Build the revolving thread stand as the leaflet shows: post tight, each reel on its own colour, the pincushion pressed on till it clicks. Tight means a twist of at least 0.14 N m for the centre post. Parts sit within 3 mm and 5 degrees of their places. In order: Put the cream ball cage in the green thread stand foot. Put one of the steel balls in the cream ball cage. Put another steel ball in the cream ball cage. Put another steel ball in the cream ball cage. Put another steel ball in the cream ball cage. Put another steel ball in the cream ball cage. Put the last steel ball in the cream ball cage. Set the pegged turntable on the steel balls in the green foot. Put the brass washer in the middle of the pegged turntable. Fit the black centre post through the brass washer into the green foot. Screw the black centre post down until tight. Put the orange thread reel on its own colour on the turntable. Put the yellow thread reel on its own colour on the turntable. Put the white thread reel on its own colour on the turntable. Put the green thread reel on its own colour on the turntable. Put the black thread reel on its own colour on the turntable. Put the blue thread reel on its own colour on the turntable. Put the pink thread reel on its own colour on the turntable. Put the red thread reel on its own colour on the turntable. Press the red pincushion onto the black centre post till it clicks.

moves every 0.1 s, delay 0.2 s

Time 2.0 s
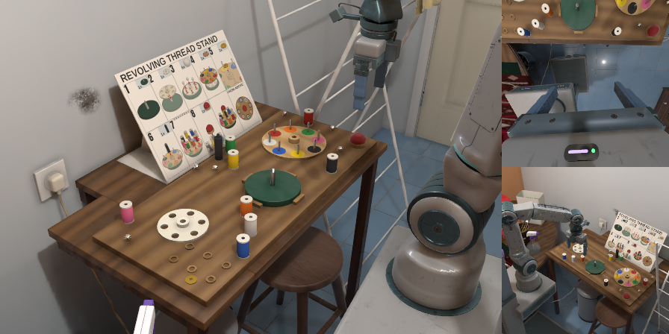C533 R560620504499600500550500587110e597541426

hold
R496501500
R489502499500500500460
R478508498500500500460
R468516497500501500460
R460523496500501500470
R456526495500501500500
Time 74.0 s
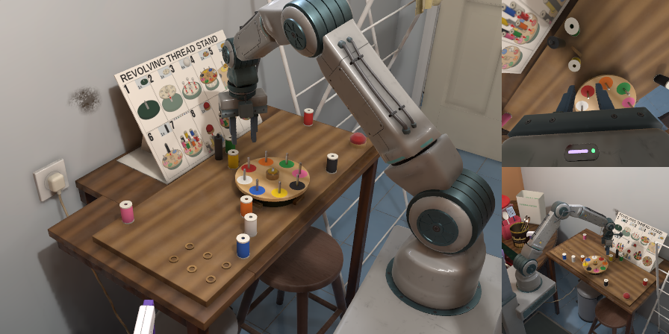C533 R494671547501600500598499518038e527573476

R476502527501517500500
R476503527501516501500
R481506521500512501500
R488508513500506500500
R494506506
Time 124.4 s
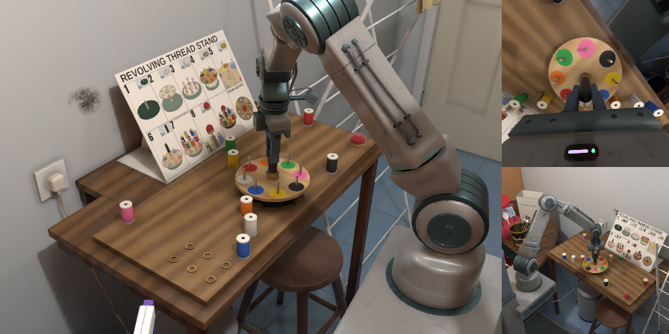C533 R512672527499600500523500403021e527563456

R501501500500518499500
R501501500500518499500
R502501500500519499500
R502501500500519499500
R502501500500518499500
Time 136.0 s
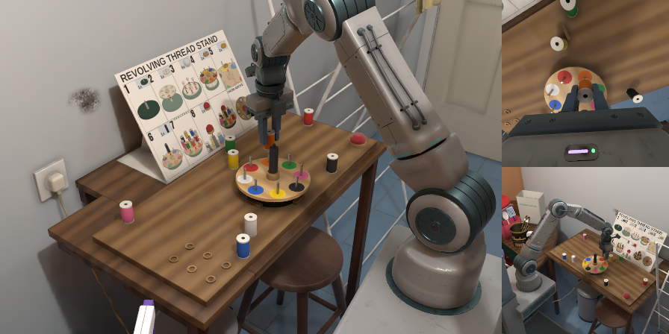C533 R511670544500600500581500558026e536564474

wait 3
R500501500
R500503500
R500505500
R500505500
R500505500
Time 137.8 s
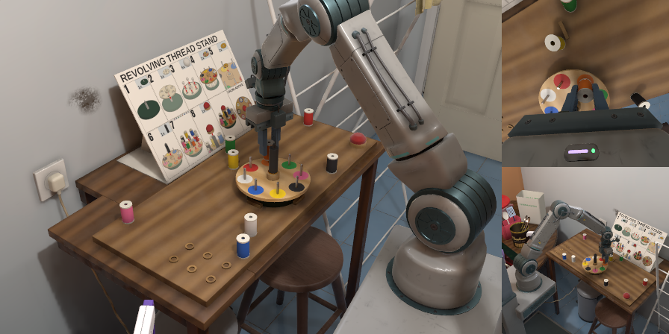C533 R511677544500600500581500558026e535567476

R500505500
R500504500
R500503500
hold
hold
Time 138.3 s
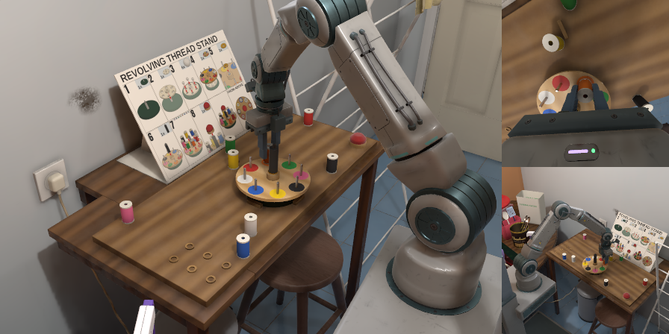C533 R511679544500600500581500558026e534568477

hold
R500500500500500500511
hold
hold
hold
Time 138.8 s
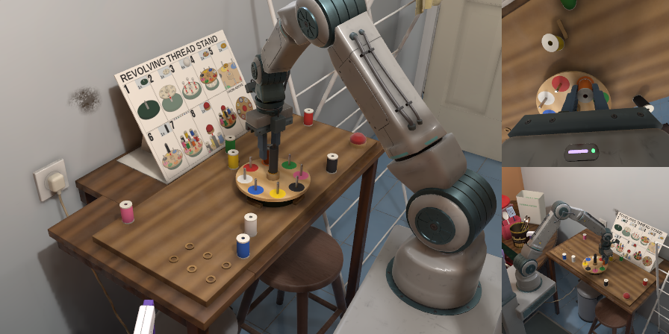C533 R511680544500600500581500558031e534568477

R500495500
R500486500
R496476502500502500500
R491468504500506500500
R483471508500509500505
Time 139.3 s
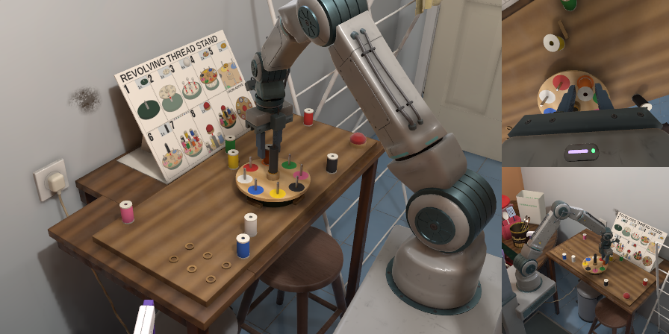C533 R511677544500600500581500558037e535567476

R474482511500512500500
R467499514500514500500
R463513516500516500500
R467523514500516500500
R476530510500514500500
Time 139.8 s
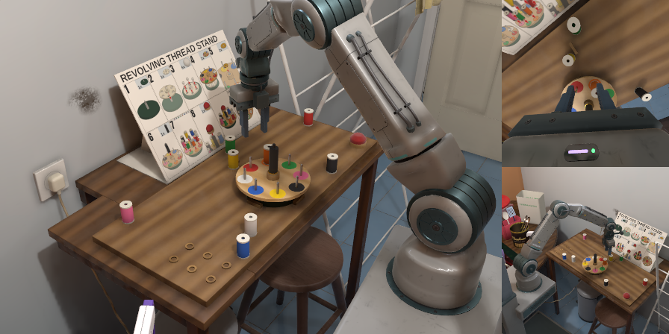C533 R500666548500600500590500543042e531569475

R486528506501510500500
R494521503501505501500
R498512501
hold
R500501500500500500500
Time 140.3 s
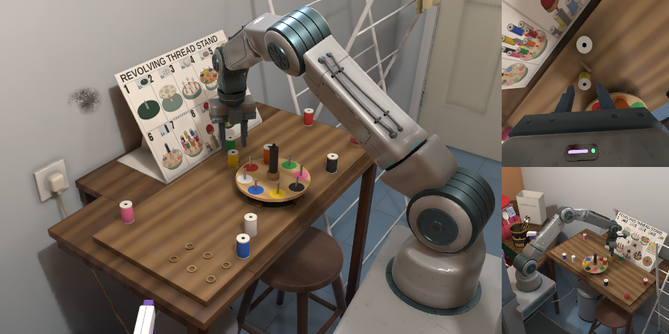C533 R488679553500600500598500522042e522583481

hold
hold
hold
R500505500
R499512500
R499517500
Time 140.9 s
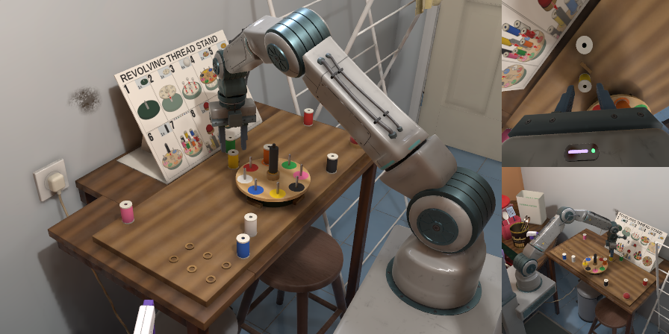C533 R488681553500600500598500522042e521583482

R500517500
R500513500
R500509500
R500505500
hold
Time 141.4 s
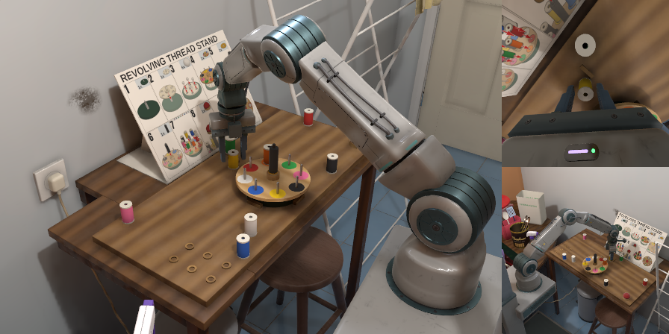C533 R488689553500600500598500522042e520587483

hold
R501500500500500500460
R501500500500500500460
R500500500500500500460
hold
hold
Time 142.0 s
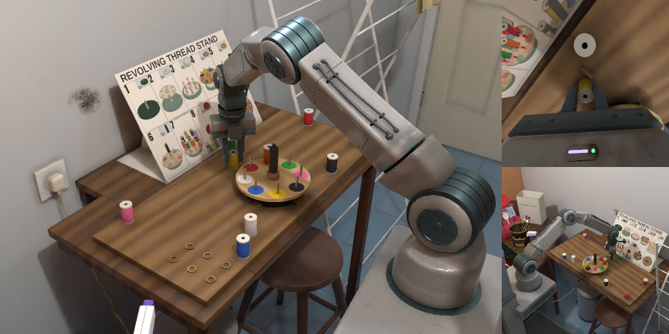C533 R488690553500600500598500522026e520588484

hold
R500490500
R501478499
R503464495500498500500e505481487
R505456491500496500500
R510453482500494500500
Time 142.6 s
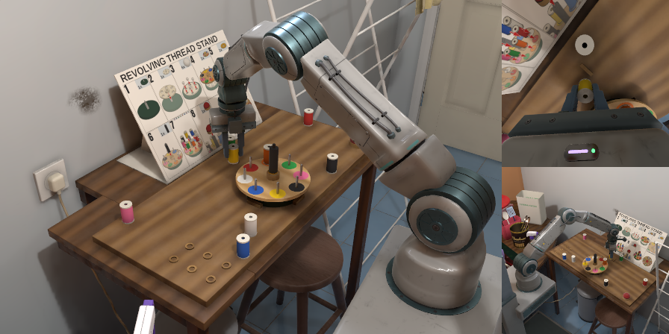C533 R488683553500600500598500522026e521585483

R516456474500492499500
R520462467500491499500
R523468462499491499500
R525473459499491500500
R526479457499490500500
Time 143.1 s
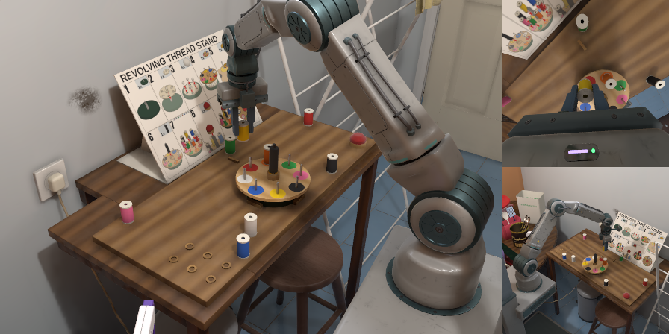C533 R496660540500600501594500535026e529567469

R527486455499490499500
R527495455500491499500
R524509461500492500500
R519521469499493500500
R511532481499494499500
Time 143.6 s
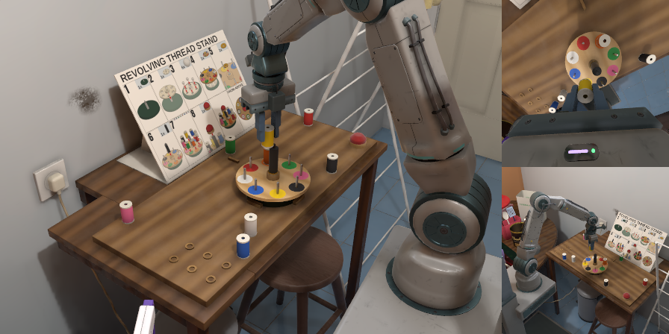C533 R511653517500600501586500551026e547550452

R505536491500495499500
R502529497500497500500
R501518499
R501508500
R500503500
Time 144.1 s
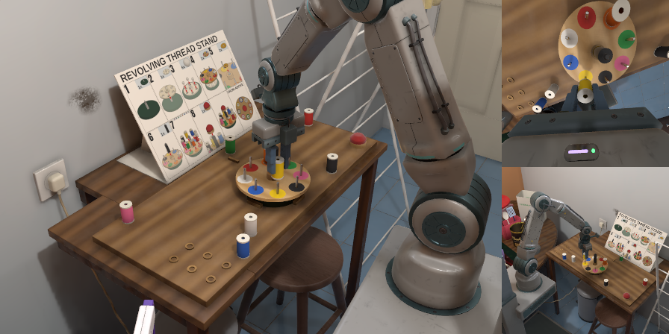C533 R515669510500600500581500558026e547550453

hold
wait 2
R500501500
R500502500
R500503500
R501504500
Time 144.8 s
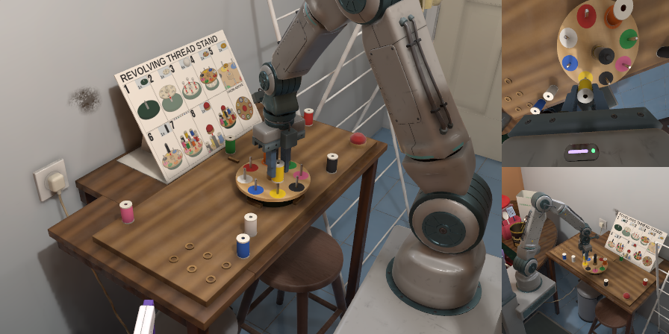C533 R515670510500600500581500558026e545551454

R501504500
R500504500
R500505500
R500505500
R500505500
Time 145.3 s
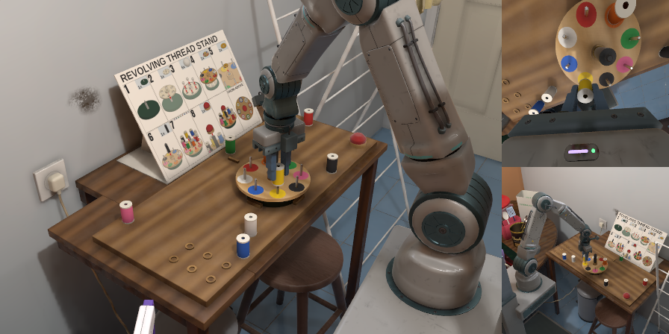C533 R515673510500600500581500558026e544551455

R500505500
R500505500
R500505500
R500504500
R500504500
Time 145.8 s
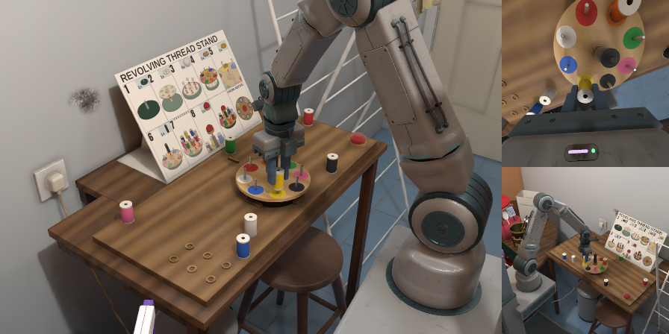C533 R515676510500600500581500558026e543552456

R500505500
R500505500
R500505500
R501505500
R500504500
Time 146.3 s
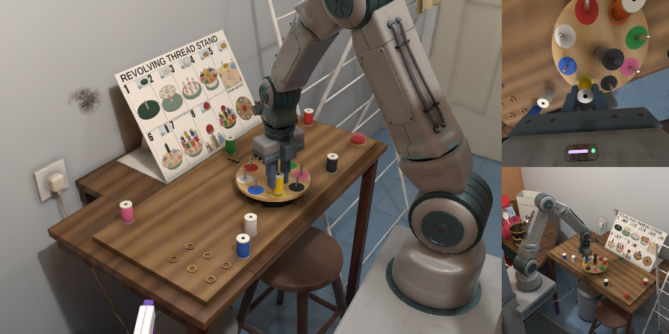C533 R515678510500600500581500558026e542554457

R500503500
R500502500
hold
hold
R500500500500500500511
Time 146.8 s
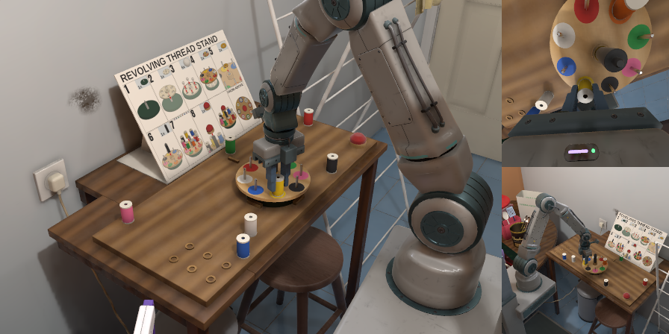C533 R515680510500600500581500558026e541554458

hold
hold
hold
R500498500
R500490500
R499482500
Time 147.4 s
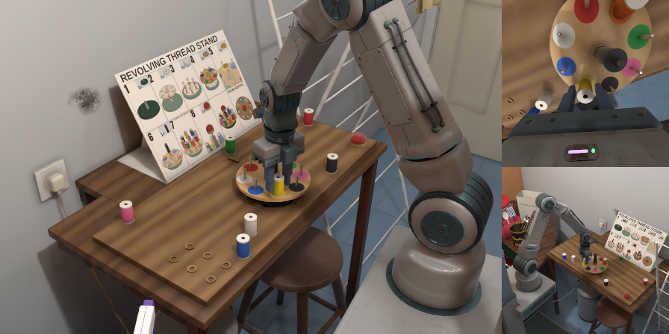C533 R515680510500600500581500558037e541554458

R497475496
R493474490500499500505
R487483479
R480496470
R475508464e490501483
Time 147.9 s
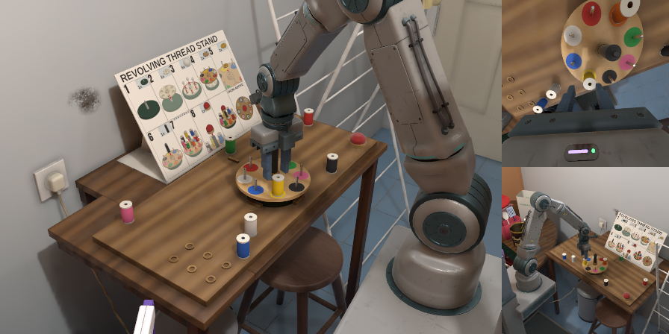C533 R513669506500600500581500559042e546550453

R475516462
R479521467
R484522476
R491519487
R496513494
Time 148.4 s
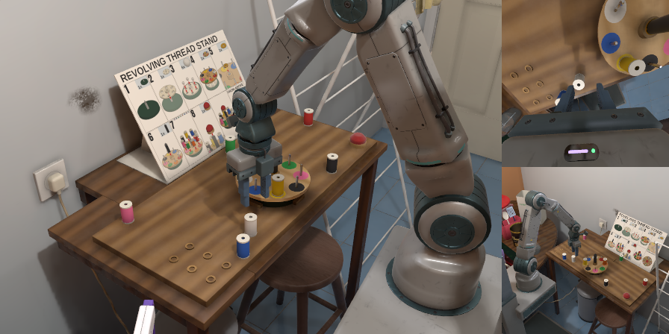C533 R501676488500600500581500559042e541551445

R499507498
R500502500
hold
hold
hold
R500506500
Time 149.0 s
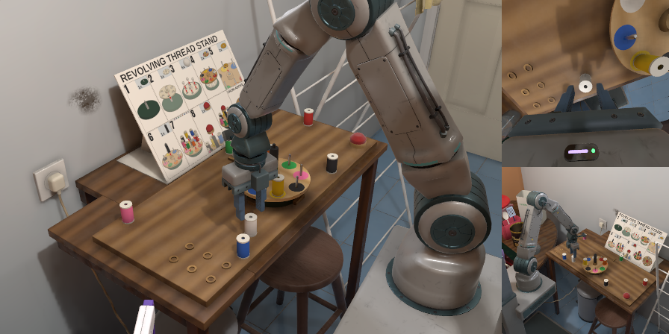C533 R500681485500600500581500559042e537553445

R501512500
R501516500
R501516500500499500500
R501513499
R500509499
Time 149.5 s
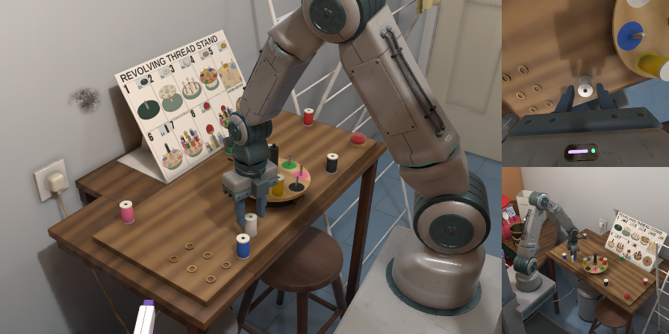C533 R500686485500600500581500559042e534555447

R500504500
hold
hold
R500500500500500500460
R500500500500500500460
R500500500500500500460
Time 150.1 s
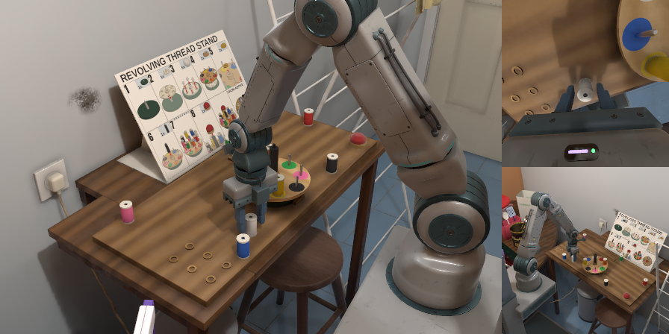C533 R500689485500600500580500559042e531557449

hold
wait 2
R500490502
R500479505
R499469515
R498464526
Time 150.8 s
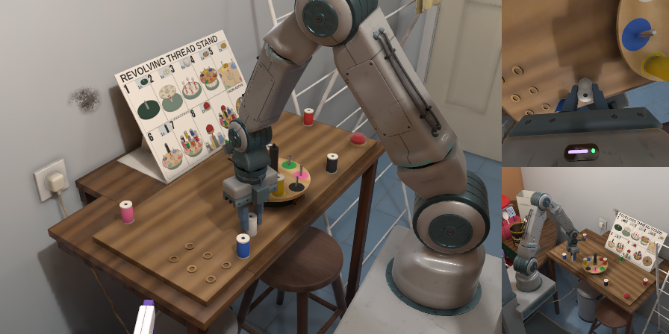C533 R500688486500600500580500559025e532556448

R497466538500501500500
R496473546
R495480551
R495486552
R496494547500501500500
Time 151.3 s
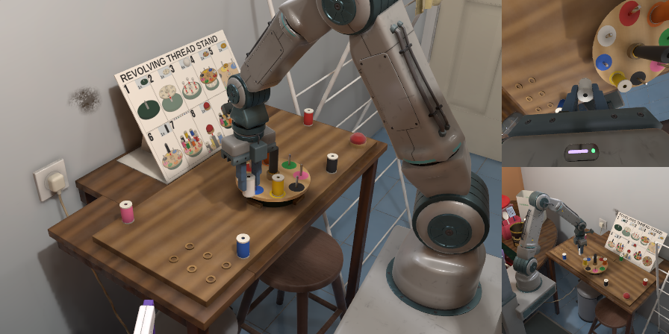C533 R498671501500600500581500559025e539553450

R497502539
R498508524
R499511511
R499507504
hold
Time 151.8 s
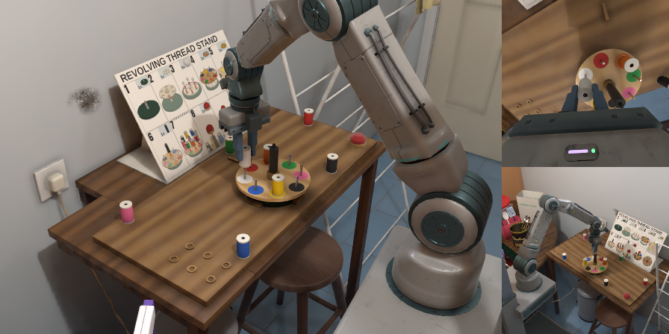C533 R496669524500600499581500558025e534560462

hold
hold
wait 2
R500501499
R500503499
R500505499
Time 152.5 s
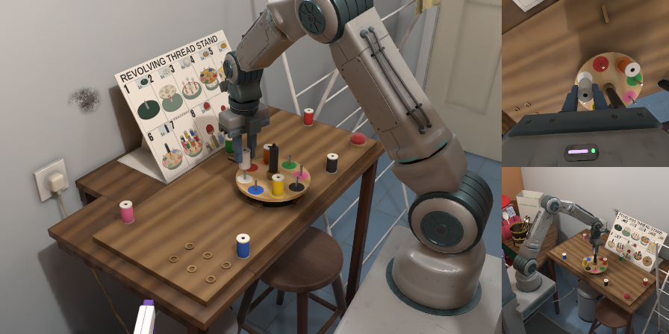C533 R496670525500600500581500558025e533561463

R500505499
R500505500
R500504500
R500505500
R500505500
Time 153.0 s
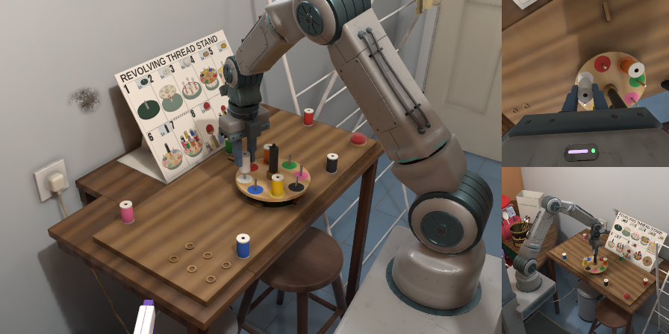C533 R496673524500600500581500558025e532562463

R500505500
R500505500
R500505500
R500505500
R500504500
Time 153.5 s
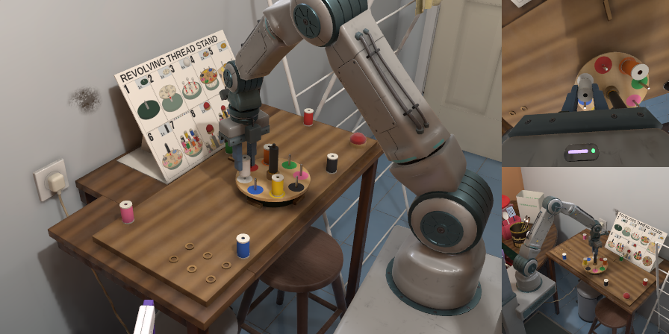C533 R496676524500600500581500558025e531563464

R500504500
R500505500
R500505500
R501504500
R501503500
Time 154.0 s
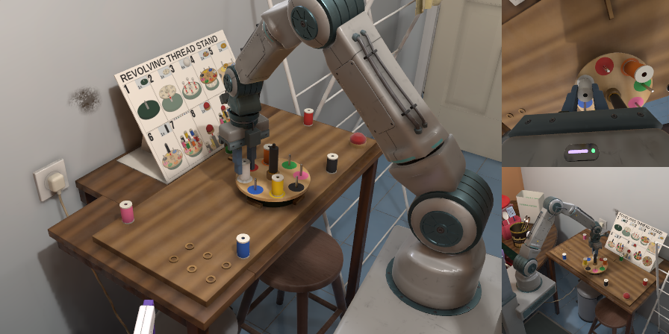C533 R496679524500600500581500558025e530564465

hold
R500501500
hold
hold
R500501500500500500511
hold
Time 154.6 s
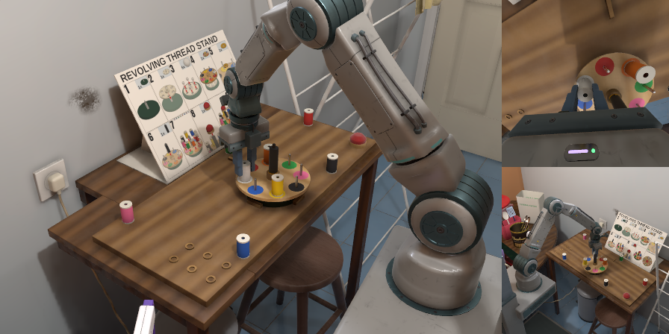C533 R496679524500600500581500558025e530565466

hold
hold
R500495500
R500486501
R499479506e502495495
